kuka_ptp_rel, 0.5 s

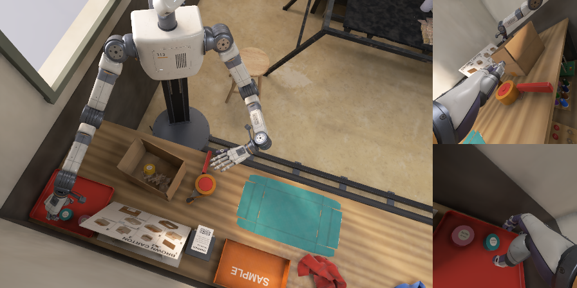R joints 35 32 2 61 0 -68 31, 627 -598 917, -4 -11 -99, 68 -73 6, 72, tips 15 3 124, 24 90 126, 7 90 125, -9 40 65, -21 39 60. L joints 17 28 -7 86 88 -80 -72, 523 191 918, 10 -41 -91, -21 88 -42, 30, tips 56 -104 74, 27 -144 97, 5 -153 102, -18 -145 97, -40 -123 85. Torso joints 793. Base. Camera 940 -23 2241, -36 13 -92, 19 98 6

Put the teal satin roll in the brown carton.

R: PTP_REL {A1 -1.24, A2 0.57, A3 3.37, A4 -6.11, A5 3.33, A6 11.47, A7 0.54}
R: GRIP(72.0)
L: PTP_REL {A1 0.07, A2 -0.02, A3 -0.03, A4 -0.14, A5 0.00, A6 -0.01, A7 -0.05}
L: GRIP(30.1)
